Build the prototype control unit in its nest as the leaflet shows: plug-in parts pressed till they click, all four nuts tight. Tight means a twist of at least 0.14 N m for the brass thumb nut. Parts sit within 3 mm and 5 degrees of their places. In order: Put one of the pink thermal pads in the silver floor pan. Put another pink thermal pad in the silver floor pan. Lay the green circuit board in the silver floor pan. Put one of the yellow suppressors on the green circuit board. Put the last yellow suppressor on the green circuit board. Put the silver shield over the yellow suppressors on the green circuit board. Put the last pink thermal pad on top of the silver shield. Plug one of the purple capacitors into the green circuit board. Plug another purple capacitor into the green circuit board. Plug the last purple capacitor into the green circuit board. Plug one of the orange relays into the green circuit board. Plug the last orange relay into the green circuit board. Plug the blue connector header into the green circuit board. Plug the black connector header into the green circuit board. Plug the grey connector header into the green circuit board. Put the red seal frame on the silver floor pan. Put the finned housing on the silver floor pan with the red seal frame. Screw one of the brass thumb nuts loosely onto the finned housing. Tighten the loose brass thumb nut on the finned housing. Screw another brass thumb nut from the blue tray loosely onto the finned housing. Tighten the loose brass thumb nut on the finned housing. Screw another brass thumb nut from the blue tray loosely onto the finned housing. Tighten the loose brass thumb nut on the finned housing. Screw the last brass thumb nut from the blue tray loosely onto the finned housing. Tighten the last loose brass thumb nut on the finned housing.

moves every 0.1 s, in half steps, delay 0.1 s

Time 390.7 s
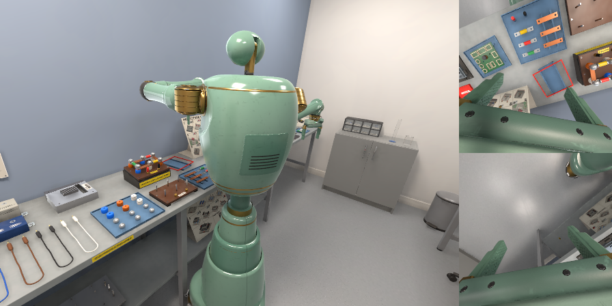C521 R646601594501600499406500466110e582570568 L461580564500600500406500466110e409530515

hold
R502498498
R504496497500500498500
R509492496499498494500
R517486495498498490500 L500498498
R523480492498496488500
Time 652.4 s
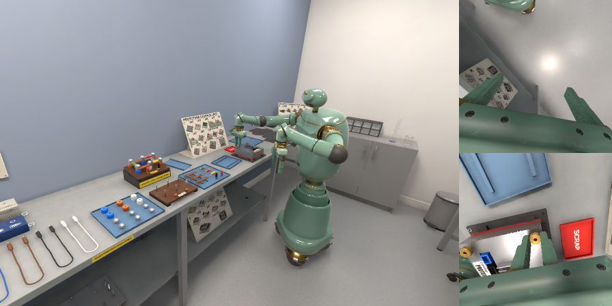C521 R527639638500600500436500577019e576595690 L579628528500600500507500400110e634584482

R500502500500616498500
R500502500500616500500
R500502500500618500500
R500502500500616500500
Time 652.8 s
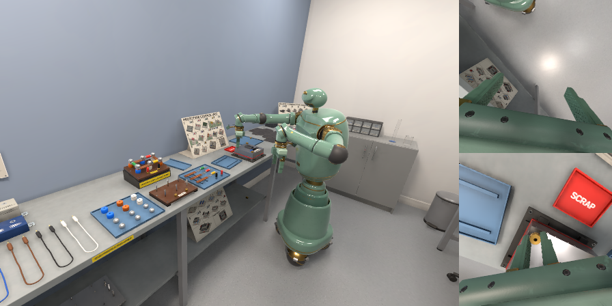C521 R527639638500600500518500598018e576590691 L579628528500600500507500400110e634584482

R500502500500614500500
R500502500500616500500
R500502500498616500500
R500502500498616500500
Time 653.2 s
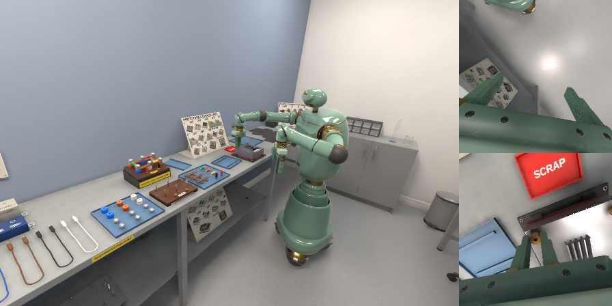C521 R527639638500600500586499551018e575585692 L579628528500600500507500400110e634584482

R500502500500614500500
R500502500500616500500
R500502500500616500500
R500502500500616500500
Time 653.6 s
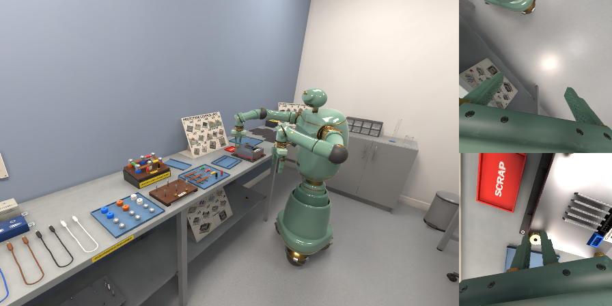C521 R527639638500600500595500468018e576580692 L579628528500600500507500400110e634584482

R500502500500614500500
R500502500500614500500e503468495
R500502500500614500500
R500502500500616500500
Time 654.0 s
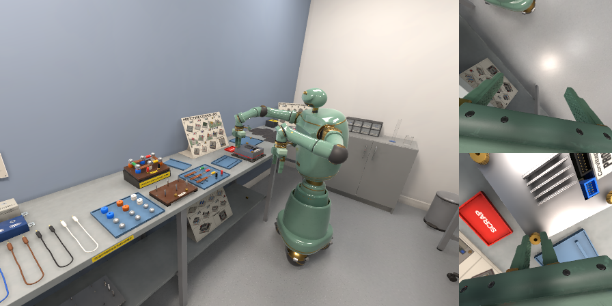C521 R527639638500600500538500408018e576573690 L579628528500600500507500400110e634584482

R500502500500616500500
R500502500500616500500
R500502500500616500500
R502502500500614502500
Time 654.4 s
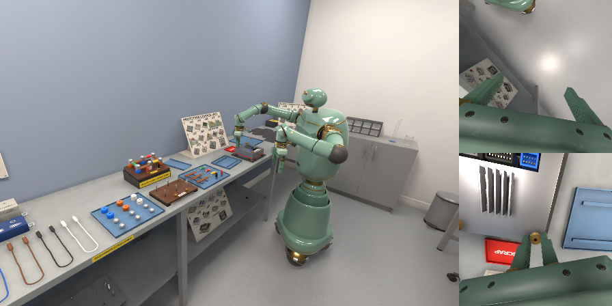C521 R527639638501600500454500411018e577568689 L579628528500600500507500400110e634584482

R500502500500614502500
R502502500500616500500e504482491
R502502500500612500500
R502502500500602500500
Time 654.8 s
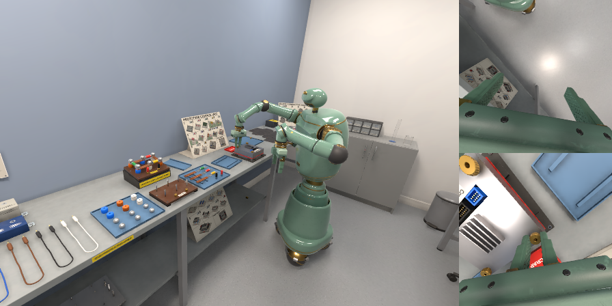C521 R527639638500600501403500476018e577563686 L579628528500600500507500400110e634584482

R502502500500584500500e509462472
R502502502500548500500
Re504484487
R500502502500502500500
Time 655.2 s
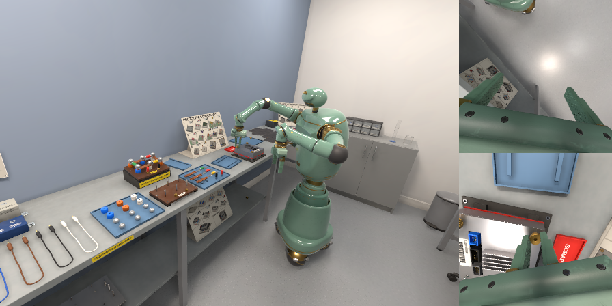C521 R527639638500600500403500526018e579558682 L579628528500600500507500400110e634584482

hold
R500502502500500500514
R500502500500498500510
hold
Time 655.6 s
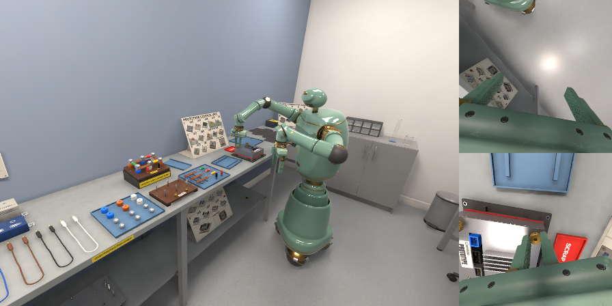C521 R527639638501600500404501527031e579558682 L579628528500600500507500400110e634584482

R502498500
R502498500500494500500
R502496500500466500500e497516515
R502494500500434500500
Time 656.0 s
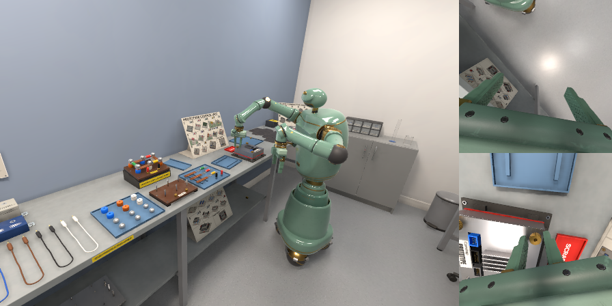C521 R527639638501600500402501521028e578559683 L579628528500600500507500400110e634584482

R500496502500410500500
R500500502500394500500
R500500500500386500500
R502498500500384500500
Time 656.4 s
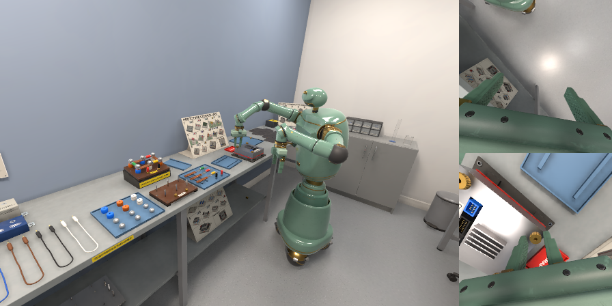C521 R527639638501600500412501453028e577565688 L579628528500600500507500400110e634584482

R502498500500384500500
R500500502500384500500
R500500502500386500500
R500500500500386500500e497522507
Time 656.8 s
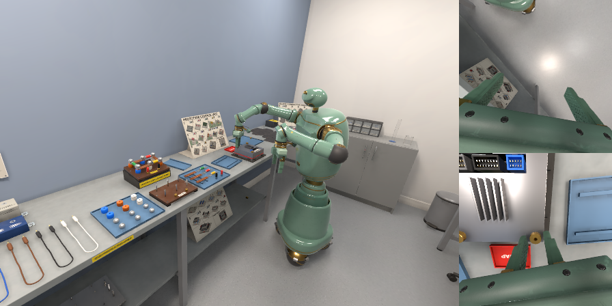C521 R527639638501600500479500402028e576572690 L579628528500600500507500400110e634583482

R502500500500384500500
R502498500500384500500
R500498500500386500500
R500500500500386502500
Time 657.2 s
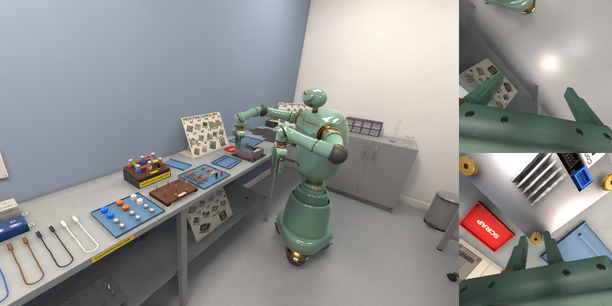C521 R527638638501600500560499420028e576578692 L579628528500600500507500400110e634584482

R502500500500384502500
R502500500500384500500
R500500500502384500500
R500500500502386502500
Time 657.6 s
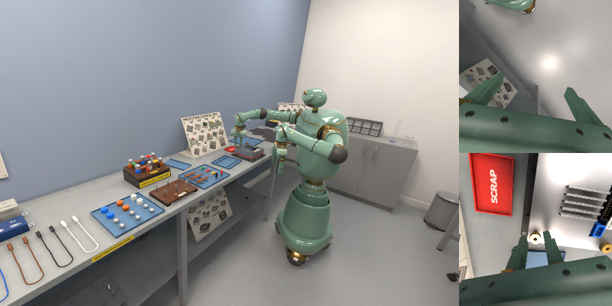C521 R527638638501600500600499493028e575584692 L579628528500600500507500400110e634584482

R502498500500384500500e500518498
R502498500500384500500
R502500500500386500500
R500500500500384500500
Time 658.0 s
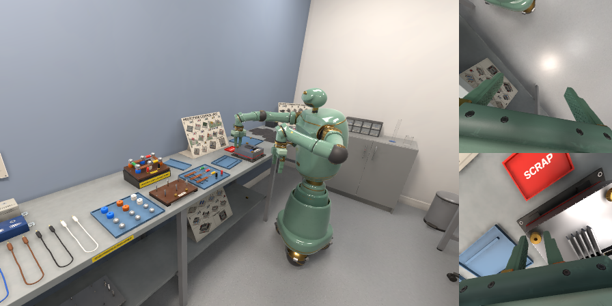C521 R527638638501600500571499571028e576588691 L579628528500600500507500400110e634584482

R500500500500384500500
R502498500500384502500
R502498500500384502500
R500500500500384500500
